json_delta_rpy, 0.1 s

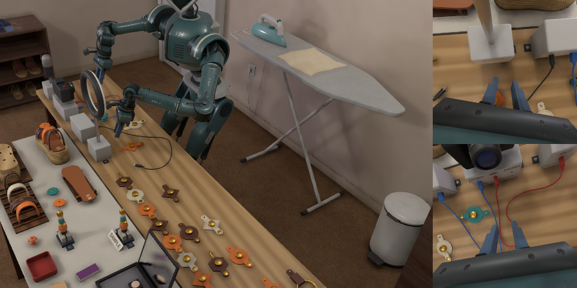R 451 -157 130, 29 -1 -96, -3 -100 0, 29. L 543 227 77, 34 -12 -93, -34 -94 0, 28. Base. Camera 1174 1758 1211, -49 -64 -59, -81 58 5

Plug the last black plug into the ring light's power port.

{"left": {"position": {"x": -2.3, "y": 20.8, "z": -0.9}, "rotation": {"roll": -0.1, "pitch": 0.0, "yaw": -3.1}}}
